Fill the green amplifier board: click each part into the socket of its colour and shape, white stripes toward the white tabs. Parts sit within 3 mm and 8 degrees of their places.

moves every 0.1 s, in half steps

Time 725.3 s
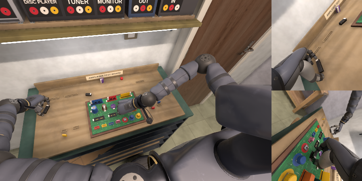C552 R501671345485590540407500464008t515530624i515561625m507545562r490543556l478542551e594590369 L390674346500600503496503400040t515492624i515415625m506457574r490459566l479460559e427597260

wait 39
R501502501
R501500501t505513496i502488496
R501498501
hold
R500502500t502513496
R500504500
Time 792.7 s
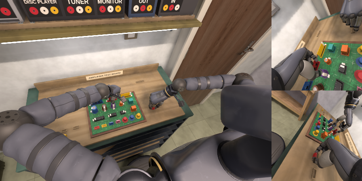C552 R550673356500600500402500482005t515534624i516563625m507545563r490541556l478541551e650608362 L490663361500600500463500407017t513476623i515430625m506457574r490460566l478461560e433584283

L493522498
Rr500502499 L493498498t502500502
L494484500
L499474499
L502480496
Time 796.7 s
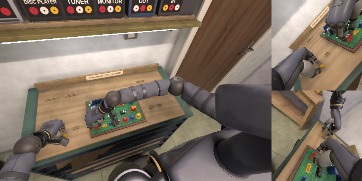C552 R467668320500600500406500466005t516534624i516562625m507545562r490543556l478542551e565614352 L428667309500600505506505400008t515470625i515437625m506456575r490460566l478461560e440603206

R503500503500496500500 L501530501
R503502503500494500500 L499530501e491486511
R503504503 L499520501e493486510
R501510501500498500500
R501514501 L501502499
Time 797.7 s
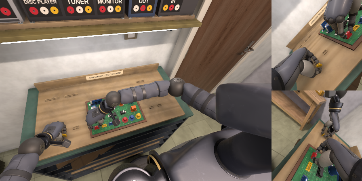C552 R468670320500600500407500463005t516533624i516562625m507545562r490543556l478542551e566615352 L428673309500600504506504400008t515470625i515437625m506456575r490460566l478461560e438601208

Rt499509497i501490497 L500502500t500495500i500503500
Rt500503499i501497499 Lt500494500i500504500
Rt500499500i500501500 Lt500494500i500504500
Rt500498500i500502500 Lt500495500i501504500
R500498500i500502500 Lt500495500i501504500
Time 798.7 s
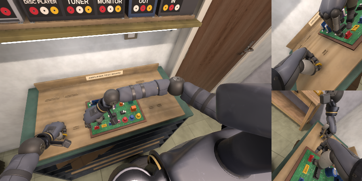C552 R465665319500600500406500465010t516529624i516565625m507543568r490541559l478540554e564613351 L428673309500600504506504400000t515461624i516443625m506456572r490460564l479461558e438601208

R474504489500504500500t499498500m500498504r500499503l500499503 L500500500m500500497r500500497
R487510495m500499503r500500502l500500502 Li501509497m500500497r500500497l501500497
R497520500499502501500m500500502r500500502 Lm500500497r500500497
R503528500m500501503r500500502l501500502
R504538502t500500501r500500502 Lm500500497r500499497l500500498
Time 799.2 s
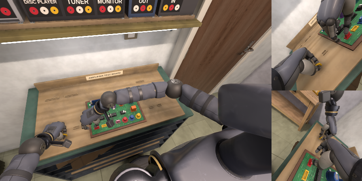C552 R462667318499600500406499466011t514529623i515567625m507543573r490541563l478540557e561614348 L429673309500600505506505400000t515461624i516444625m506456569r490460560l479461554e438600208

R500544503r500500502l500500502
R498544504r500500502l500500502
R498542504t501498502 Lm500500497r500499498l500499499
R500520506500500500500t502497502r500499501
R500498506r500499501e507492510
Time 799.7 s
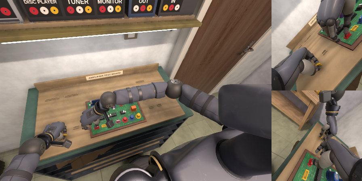C552 R462667318501600501406501466011t514529624i515566625m507543573r490541565l478540559e560614348 L428674309500600504506504400000t515461624i516444625m506456565r491459557l479460552e438601208

R498486504t502496502 Lm500499498r499499499l500499499
R501476501
R504480499t500501500
Rm499501501
hold
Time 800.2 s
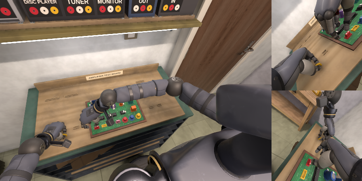C552 R462663318500600500406500466013t516527625i515567625m506543574r490540566l478540559e561612349 L428673309500600505506504400000t515461624i516444625m506455563r490458556l478459551e438601208

hold
hold
hold
R504476502t499492499i500508500 L503476500
R507452504t499483499i500517500 L503452500500504500500
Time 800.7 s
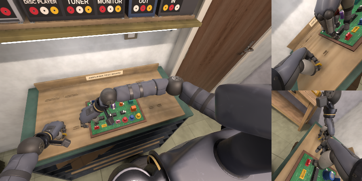C552 R463660319500600500406500466019t515523625i515571625m506544574r490540566l478540559e561611350 L428670309500600505506505400000t515461624i516444625m506455563r490458556l478459551e439601207

R525432512t500476499i500523500 L510438502500516500500
R544424521500502500500t500479500i500520500 L518438505500526500500
R567434534500504500500e559462549 L521454508499532501500
R583452543500504500500t500495500e579458555 L522472509500536500500
R592472549499504499500e590468553 L522486509500538500500
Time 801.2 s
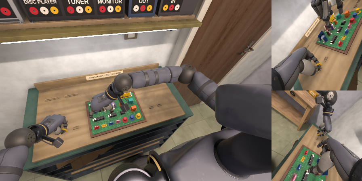C552 R479644327499600501405499469055t515499624i515594625m506544574r490540566l478540559e574601360 L433658311501600504479505402000t515461624i516444625m506455563r490458556l478459551e439601208

R594486549499504499500 L522494506500538500500
R597496549499506499500 L522500506500538500500
R599500548 L524500508500538500500
R599502550499504499500 L522500506500538500500
R599502550499504499500e604500515 L522500506500538500500
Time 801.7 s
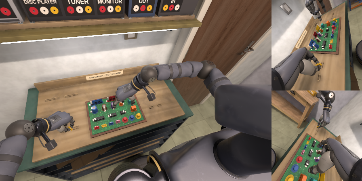C552 R505643340499600500404499474055t515499624i515594625m506544574r490540566l478540559e601600370 L439658312502600504445504416000t515461624i516444625m506455563r490458556l478459551e435600214

R597502549500506497500e603496508 L522500506500536500500
R596502547e605500501 L522500506500536500500
R597502549500504500500e605504493 L522502506499538499500
R597500549500506500500e607502486 L524500508499538499500
R597500549e603500478 L524500508500536500500
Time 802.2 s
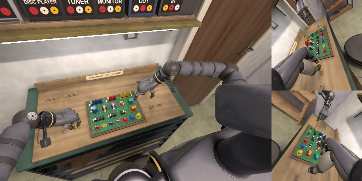C552 R531643353499600500402499478055t515499624i515594625m506544574r490540566l478540559e631600370 L446658314504600503420505440000t515461624i516444625m506455563r490458556l478459551e431596224

R597502549499504499500 L524500505500538500500
R597504549499506499500 L524500505500538500500
R593506547 L522500506500536500500
R583510543501504499500 L521500508500536500500
R568514535 L522500506500538500500
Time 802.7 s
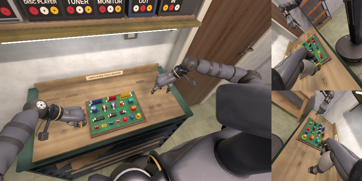C552 R556645366500600501402500482055t515499624i515594625m506544574r490540566l478540559e656601360 L452658316504600501404505472000t515461624i516444625m506455563r490458556l478459551e428592235

R542520521499502499500 L522500506500538500500
R518524511 L521500508500538500500e495482548
R503518503 L521500508500538500500e497478552
L524500508500536500500e498484551
R500500500e499494501 L525500507499536501500
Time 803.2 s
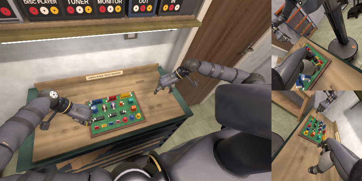C552 R560649368500600500401500483055t515499624i515594625m506544574r490540566l478540559e660603357 L458658318505600500400505507000t515461624i516444625m506455563r490458556l478459551e426588248

Re499490501 L522500506499538501500
L522500506500538500500
L522500506500536500500
L522500506500536500500
L522500506500538500500
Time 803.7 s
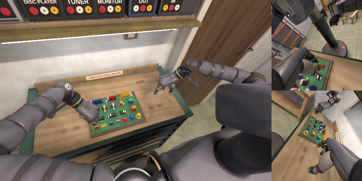C552 R560648368500600500401500483055t515499624i515594625m506544574r490540566l478540559e660602357 L464658320504600498409504542000t515461624i516444625m506455563r490458556l478459551e427586261

L524500508500538500500
L524500508500536500500
L522500506500536500500
L522498506500538500500
L525500507500538500500e514490544
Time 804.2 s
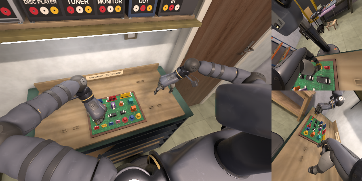C552 R560648368500600500401500483055t515499624i515594625m506544574r490540566l478540559e660602357 L470658322503600497430504571000t515461624i516444625m506455563r490458556l478459551e430585273

L525504507500538500500e517490547
L524508508500538500500e517494544
L522512506500536500500
L521522505500532500500
L517532503500526500500
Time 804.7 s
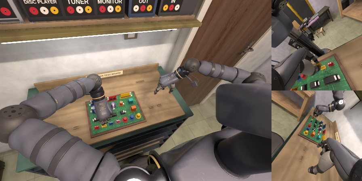C552 R560648368500600500401500483055t515499624i515594625m506544574r490540566l478540559e660602357 L477662323502600496457504590000t515461624i516444625m506455563r490458556l478459551e434584286

L510534502500516500500
L503532503500506500500
L500522500
L499510499500500500500
hold
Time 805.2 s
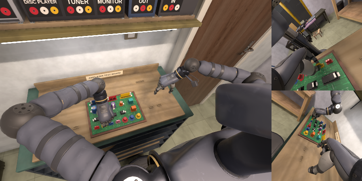C552 R560648368500600500401500483055t515499624i515594625m506544574r490540566l478540559e660602357 L477668324502600496461504592000t515461624i516444625m506455563r490458556l478459551e436588289

hold
hold
L500504500
L497508500
L499512499e501498501
L499512499
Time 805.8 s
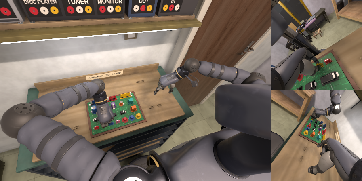C552 R560649368500600500401500483055t515499624i515594625m506544574r490540566l478540559e660602357 L477670324502600496461504592000t515461624i516444625m506455563r490458556l478459551e436588290

L500508500500502500500
hold
hold
Lt501494499i501506498r500499500l500499499
Lt500498499i500502499l500499500
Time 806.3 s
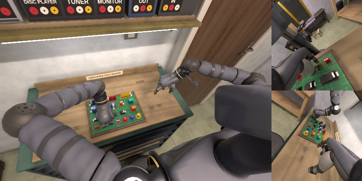C552 R560648368500600500401500483055t515499624i515594625m506544574r490540566l478540559e660602357 L477670324502600496462504592000t515461624i516443625m506455563r490457556l478458551e436588290

Lt500501500i500499500r500501500l500501500
Lt500502500i500498500r500501500l500501501
Lt500503500i499497500
hold
Lt500503500m500500501r500500501
Li500499500m500502504r500500503l501501504
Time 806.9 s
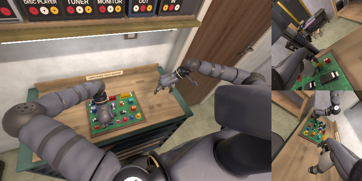C552 R560648368500600500401500483055t515499624i515594625m506544574r490540566l478540559e660602357 L477671324502600496462504592003t515465624i516440625m506455564r490458557l478459552e436588290

Lm500503505r500501503l501501503
L501498499m500500505r500501507
L501494499t501501500m500500504l501502503
L500478500
L500466497t500501500m500500502r500500502
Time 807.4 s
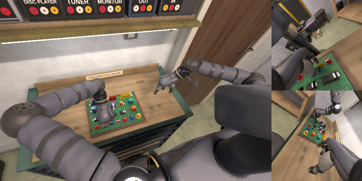C552 R560648368500600500401500483055t515499624i515594625m506544574r490540566l478540559e660602357 L477668324502600496462504592004t515467624i516439625m507457570r490460564l479462557e436588289

L506476486504498502500m500500502r500500502l500500501
L512492478508498503500m500500502l500499501
L509504481m500500502
L503510492m500500502l500499501
L500520500m500500502
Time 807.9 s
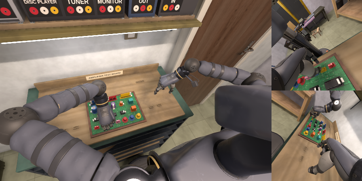C552 R560648368500600500401500483055t515499624i515594625m506544574r490540566l478540559e660602357 L479667320500600500461500592003t515466624i516439625m507457573r490460566l478461559e434587285

L500526500l500500501e504506510
L500534497
L499540496
L497540497t498503502
L496534496t497504502
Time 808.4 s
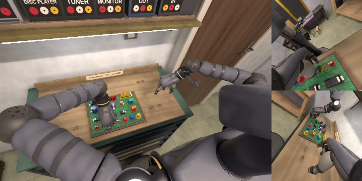C552 R561648368500600500401500483055t515499624i515594625m506544574r490540566l478540559e660602357 L479667321499600502461497592000t518464623i516439625m507457574r490460566l478461559e434586286

L496516493494500497500t496505503
L496496493t495507503
L497484497t496506502
L500478500
L501482499t501499499
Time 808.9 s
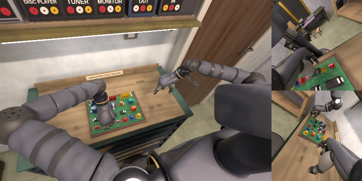C552 R560648368500600500401500483055t515499624i515594625m506544574r490540566l478540559e660602357 L479664320500600500461500592007t513471626i516439625m507457574r490460566l478461559e434586285

Lt502497499
hold
hold
hold
hold
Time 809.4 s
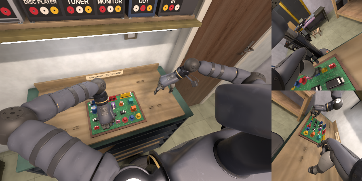C552 R560648368500600500401500483055t515499624i515594625m506544574r490540566l478540559e660602357 L479664320500600500461500592004t515468625i516439625m507457574r490460566l478461559e434585285

L500476500t500508500i499491500e499482493
L497450500500496500500t500517500i499483500e496472484
L486428499500486500500t500524500i499476500e491472470
L475418499500476500500t500526500i500475500e487474457
L463434499500470500500i500483500e485482448
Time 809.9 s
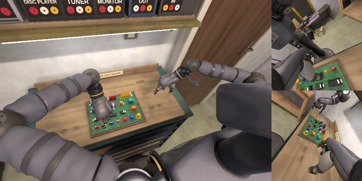C552 R560648368500600500401500483055t515499624i515594625m506544574r490540566l478540559e660602357 L475647320500600500450500586046t515495625i515411626m507457574r490460566l478461559e432579278

L458458498500464500500e485494448
L456478500500462500500e486502453
L456490500500462500500e489506459
L456498500499462501500e490508460
L458500498499462501500e492510461
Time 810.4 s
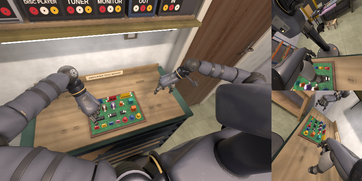C552 R560648368500600500401500483055t515499624i515594625m506544574r490540566l478540559e660602357 L463643320500600500423500563054t515501625i515406625m507457574r490460566l478461559e429579266

L458500498500462500500e492512459
L458500498500462500500e493510460
L456500500500462500500
L456500500500462500500
L458500498501462501500
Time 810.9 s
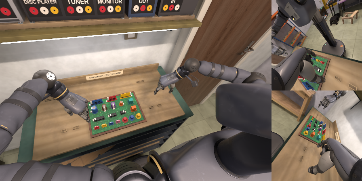C552 R560648368500600500401500483055t515499624i515594625m506544574r490540566l478540559e660602357 L450643320500600500404500528054t515501625i515406625m507457574r490460566l478461559e427583253

L458500498501462501500
L458500498500462500500
L456500500500462500500
L456500500500462500500
L458500498500462500500
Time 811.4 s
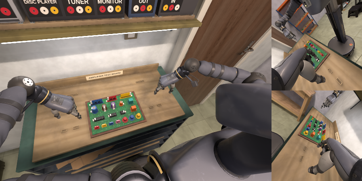C552 R560648368500600500401500483055t515499624i515594625m506544574r490540566l478540559e660602357 L439643319500600500400500495054t515501625i515406625m507457574r490460566l478461559e427586247

L458500498500462500500
L458502498501462501500
L458502498501462501500
L459504500500464500500
L462508500500468500500
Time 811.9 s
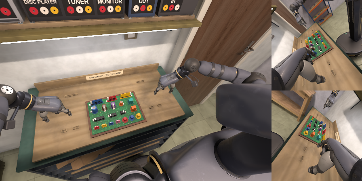C552 R560648368500600500401500483055t515499624i515594625m506544574r490540566l478540559e660602357 L428644319500600500408500461054t515501625i515406625m507457574r490460566l478461559e427589239

L469514499500472500500
L480518499500482500500
L489522500499490501500
L496516501
L500508500
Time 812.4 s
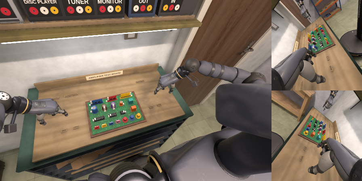C552 R560648368500600500401500483055t515499624i515594625m506544574r490540566l478540559e660602357 L423648319500600499413500450054t515501625i515406625m507457574r490460566l478461559e427590238

hold
L501502499
hold
hold
hold
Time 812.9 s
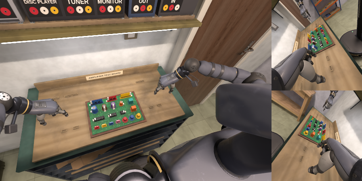C552 R560648368500600500401500483055t515499624i515594625m506544574r490540566l478540559e660602357 L424649319500600500413500450054t515501625i515406625m507457574r490460566l478461559e427590237

hold
hold
hold
hold
hold
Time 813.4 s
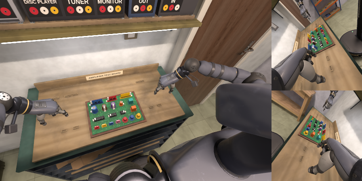C552 R560648368500600500401500483055t515499624i515594625m506544574r490540566l478540559e660602357 L424649319500600500413500450054t515501625i515406625m507457574r490460566l478461559e427590237

done
